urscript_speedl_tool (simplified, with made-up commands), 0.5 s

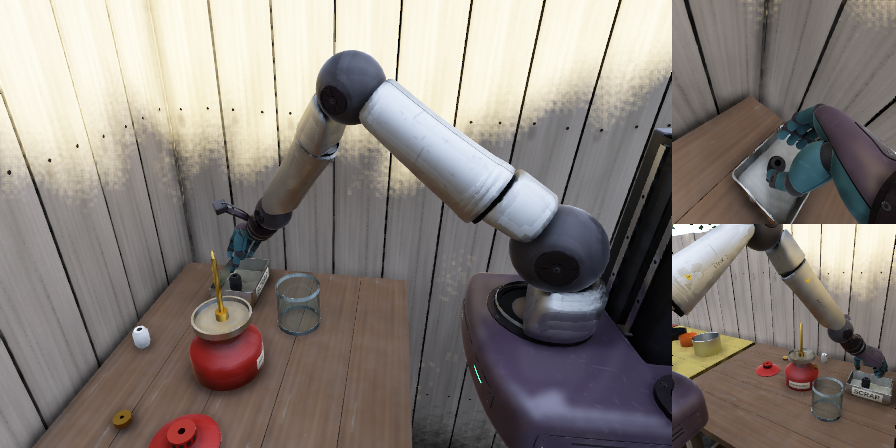R -250 544 849, -41 91 -8, -23 -2 97, 44, tips 15 17 124, 21 76 126, 4 76 125, -12 77 122, -28 79 109. Base. Camera 1457, 0 46 89, 100 -1 0

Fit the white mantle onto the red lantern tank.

speedl(in_tool([0.184, -0.122, -0.018, -0.10, 0.01, 0.24]), a=5)
rq_move(139)
set_thumb([0.000, 0.000, 0.000])
set_index([0.000, 0.000, 0.000])
set_middle([0.000, 0.000, 0.000])
set_ring([0.000, 0.000, 0.000])
set_little([0.000, 0.000, 0.000])
set_base([0.000, 0.000, 0.000])
